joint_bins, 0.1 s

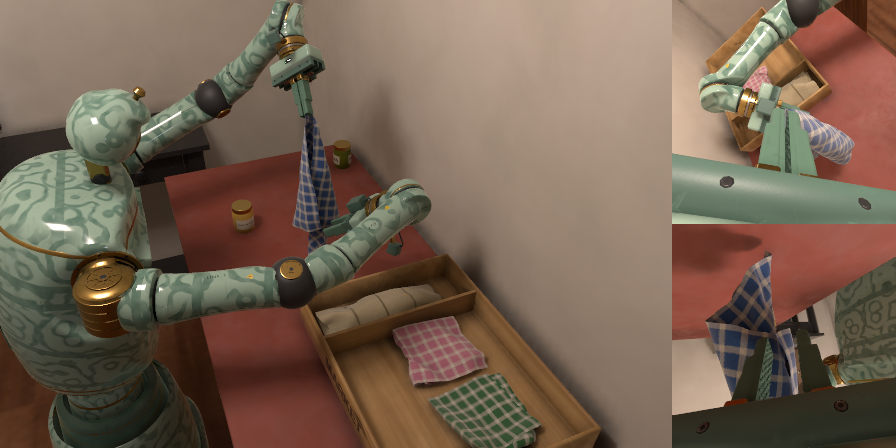R joints 104 19 -73 44 -103 143 33, 577 -99 161, -54 61 -58, -75 -66 1, 24. L joints 122 10 -47 56 153 -122 143, 551 -10 410, -7 -75 -66, -62 55 -56, 2. Torso joints 197. Base. Camera 239 -1020 906, 28 75 -60, 93 -35 -1

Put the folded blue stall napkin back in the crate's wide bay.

128 126 126 128 128 129 125 56 128 128 128 128 128 128 128 0 128 128 128 128
